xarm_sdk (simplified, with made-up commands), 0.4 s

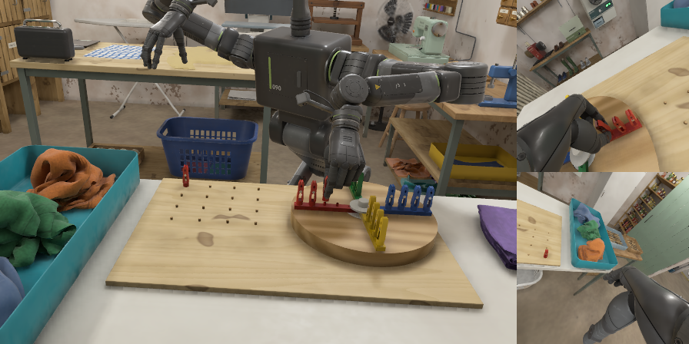R 437 -185 273, 0 0 -100, 100 0 0, 96, tips 15 -12 123, 21 106 124, 4 106 125, -13 107 122, -28 104 102. L 504 396 91, 11 -10 -99, -77 -64 -2, 0, tips 15 -35 124, 16 -55 126, 7 -45 63, -10 -43 56, -22 -42 51. Base. Camera 1253 773 510, -72 -55 -42, -62 78 4
right.set_servo_cartesian([437.0, -185.3, 273.3, 180.0, 0.0, 90.0])
right.set_gripper_position(850)
right.move_thumb(15.0, -12.0, 123.1)
right.move_index(21.1, 105.6, 124.2)
right.move_middle(3.9, 106.3, 125.3)
right.move_ring(-12.5, 106.7, 121.6)
right.move_little(-28.2, 104.4, 102.2)
left.set_servo_cartesian([504.3, 396.0, 90.9, -178.8, -8.8, -50.5])
left.set_gripper_position(1)
left.move_thumb(14.8, -34.8, 124.1)
left.move_index(16.1, -55.1, 125.6)
left.move_middle(6.6, -44.7, 63.1)
left.move_ring(-10.0, -43.3, 55.8)
left.move_little(-21.7, -41.6, 50.7)
base.move(0.0, 0.0, 0.0)

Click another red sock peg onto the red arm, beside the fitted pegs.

right.set_servo_cartesian([436.9, -185.6, 273.3, 180.0, -0.1, 90.0])
left.set_servo_cartesian([503.0, 395.3, 76.7, -179.0, -8.3, -51.3])
left.set_gripper_position(5)
left.move_thumb(15.9, -48.0, 119.6)
left.move_index(18.3, -42.8, 120.6)
left.move_middle(6.5, -44.1, 63.6)
left.move_ring(-10.3, -42.7, 55.9)
left.move_little(-21.1, -40.8, 51.5)
